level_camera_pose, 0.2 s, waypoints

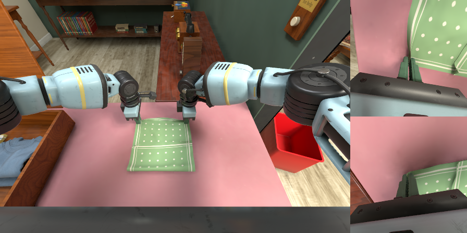R 51 521 385, -1 100 0, 4 0 -100, 4. L -166 521 386, 1 100 1, 4 0 -100, 5. Base. Head 0 52. Camera 535, 0 79 62, 100 0 0
R513630346499600500504500400004 L458630346501600501504500400005 B500500500 E500500

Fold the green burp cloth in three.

R513631346499600500503500400000 L458631346501600500504500400000
